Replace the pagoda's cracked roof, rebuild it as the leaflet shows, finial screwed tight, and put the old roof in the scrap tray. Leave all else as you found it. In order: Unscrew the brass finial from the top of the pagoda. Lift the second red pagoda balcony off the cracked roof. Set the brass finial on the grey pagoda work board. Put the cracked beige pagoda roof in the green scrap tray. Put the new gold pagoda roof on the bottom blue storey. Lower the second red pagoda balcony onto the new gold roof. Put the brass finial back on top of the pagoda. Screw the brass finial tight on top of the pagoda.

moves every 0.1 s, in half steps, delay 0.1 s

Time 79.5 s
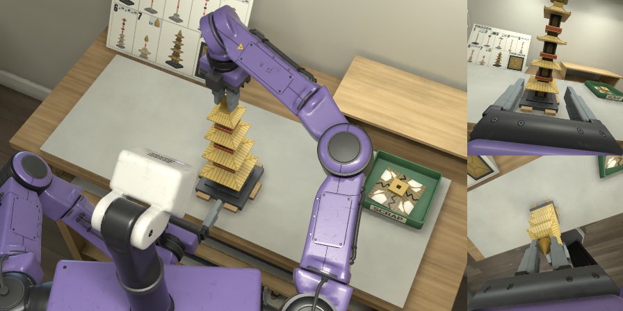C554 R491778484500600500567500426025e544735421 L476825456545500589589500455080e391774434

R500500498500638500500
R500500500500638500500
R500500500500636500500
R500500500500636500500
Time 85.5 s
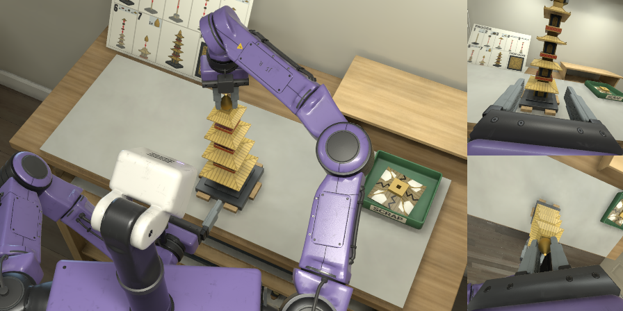C554 R491778484500600500599500485025e544734420 L476825455545500589589500455080e391774434

R500500500500644500500
R502500500500646500500
R500500500500646500500
R500500500500646500500
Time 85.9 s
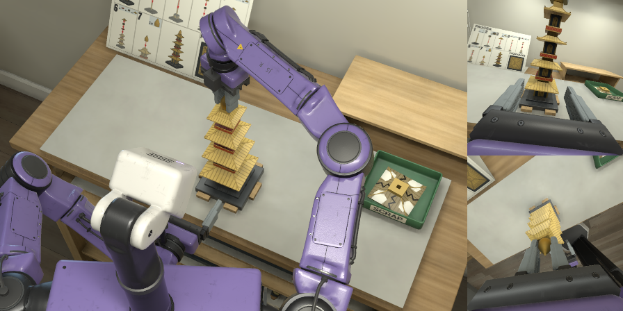C554 R491778484500600500555500416025e544735421 L476825455545500589589500455080e391774434

R500500500500646500500
R500500500500646500500
R500500500500644500500
R500500500500644500500e503520506
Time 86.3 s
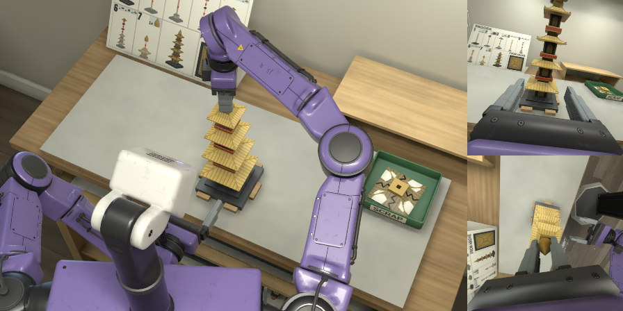C554 R491778484500600500475500403025e545737421 L476825455545500589589500455080e391774434

R502500500500644500500
R502500500500646500500
R500500500500638500500
R500500500500600500500
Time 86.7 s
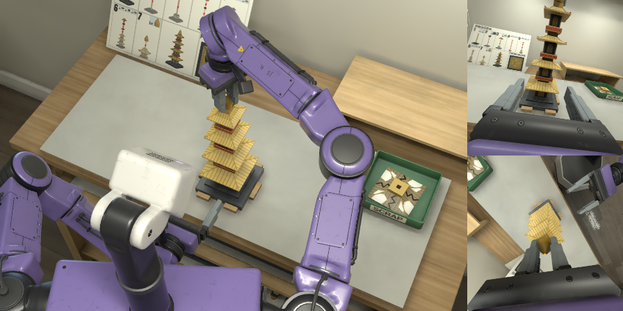C554 R491778484500600500412500453025e545740422 L476825455545500589589500455080e391774434

hold
R500500500500518500500
hold
hold
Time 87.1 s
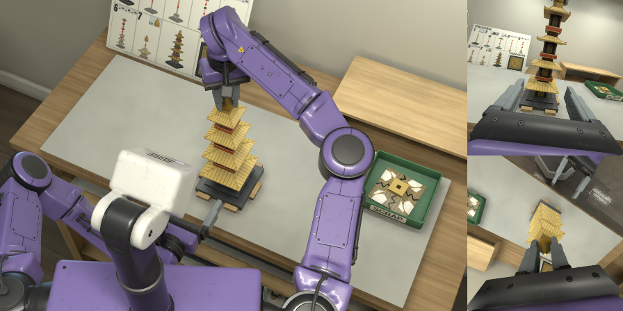C554 R491778484500600500403500475025e545741422 L476825455545500589589500455080e391774434

hold
R502500500500454500512
R502500500500406500500
R500500498500368500500
R500500498500358500500
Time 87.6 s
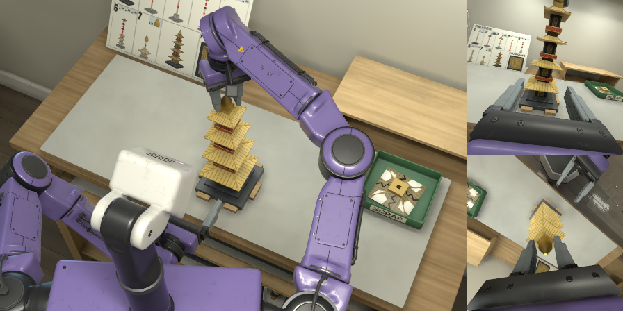C554 R491779484500600500415500448037e545739422 L476825456545500589589500455080e391774434

R498500498500356500500
R500500500500356502500
R500498500500354500500
R500498500500354500500
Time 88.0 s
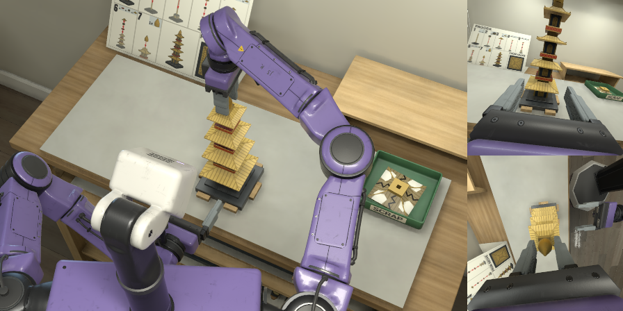C554 R491779484500600500481500402037e545737421 L476825455545500589589500455080e391774434

R500500500500354500500
R500500500500356500500
R500500500500356502500
R500500500502356502500
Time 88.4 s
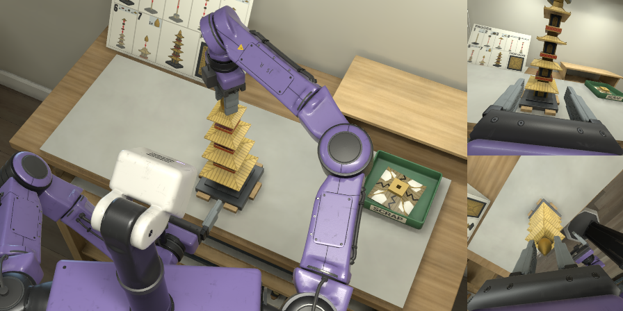C554 R491778484500600500560500420037e544735421 L476825455545500589589500455080e391774434

R500500500500354502500
R500498500502354500500
R500498500500354500500
R500500500502356500500
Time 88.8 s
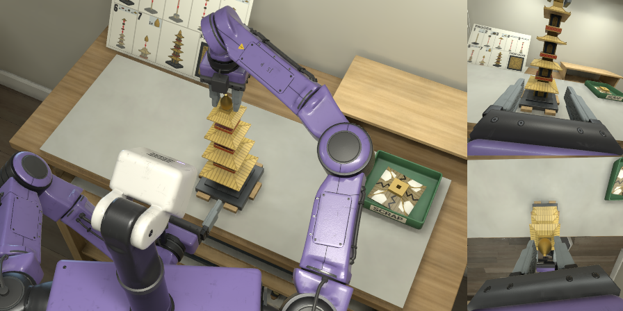C554 R491778484500600500600500491037e544733420 L476825455545500589589500455080e391774434

R500500500500356500500
R500500500500356500500
R500498500500356500500
R500498500500354500500
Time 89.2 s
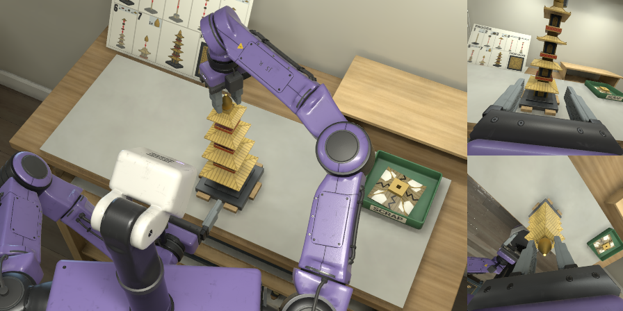C554 R491778484500600500573500568037e543732419 L476825455545500589589500455080e391774434

R500500500500354500500
R500500498500354500500
R500500500500356502500
R500500500500356502500
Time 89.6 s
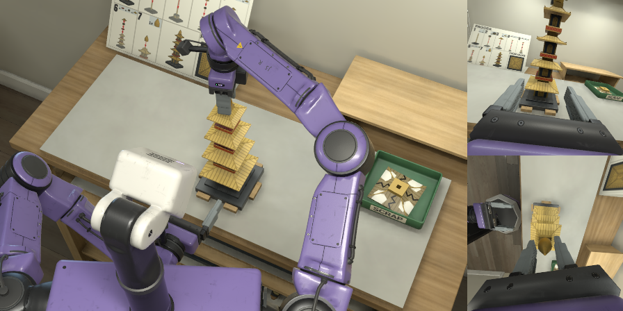C554 R491778484500600500499500600037e543731419 L476825455545500589589500455080e391774434

R500500500500356500500
R500500500500354500500
R500500498500354500500
R500500498500362500500
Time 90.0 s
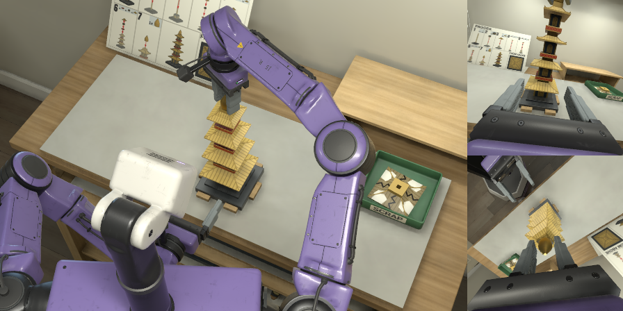C554 R491778484500600500425500566037e543730419 L476825455545500589589500455080e391774434

R500500500500402500500
R500500500500454500464
R500500500500528500500
R500500500500588500500
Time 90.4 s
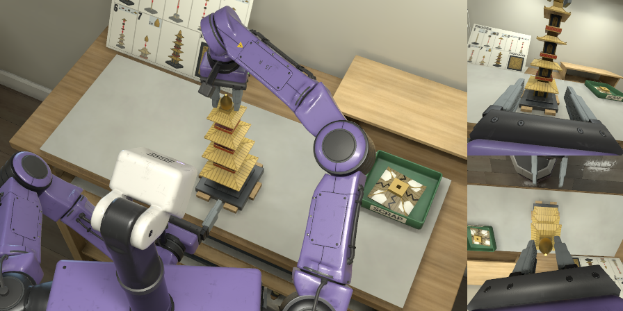C554 R491778484500600500402500520026e543730418 L476825455545500589589500455080e391774434

R500500500500628500500
R500500500500642500500
R500500500500646500500
R500500500500646500500
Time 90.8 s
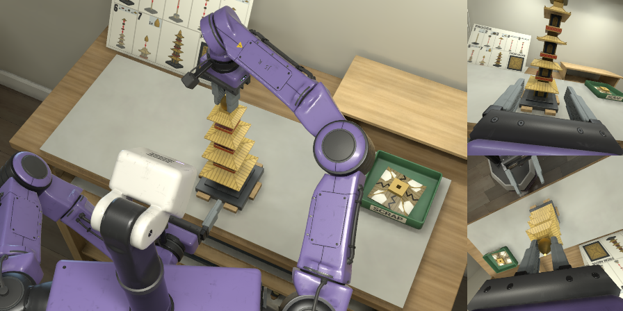C554 R491778484500600500437500578025e543730419 L476825455545500589589500455080e391774434

R500500500500646500500
R500500500500644500500e504512504
R500500500500644500500
R500500500500646500500
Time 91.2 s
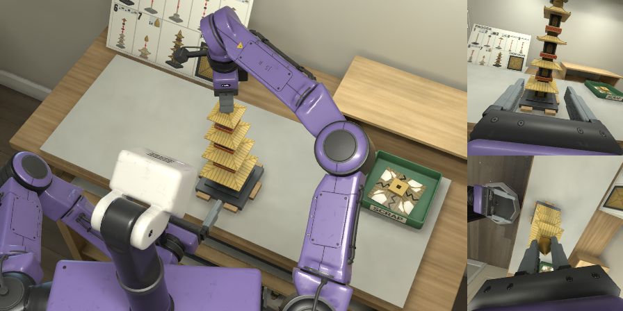C554 R491779484500600500516500599025e544732419 L476825455545500589589500455080e391774434

R500500500500646500500
R500500500498646500500
R500500500498644500500
R500500500500646500500
